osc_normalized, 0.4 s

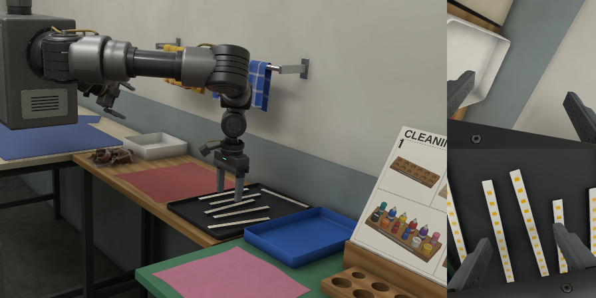R 503 -366 66, -1 0 -100, 4 100 0, 76. L 553 346 197, 86 10 -50, 46 23 85, 110. Base. Camera -409 -1453 598, 61 75 -27, 78 -62 5

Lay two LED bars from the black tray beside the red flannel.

[0.083, -0.047, -0.048, -0.010, -0.001, -0.004, -0.38, 0.000, 0.000, 0.000, 0.000, 0.000, 0.000, -1.00, 0.000, 0.000, 0.000]
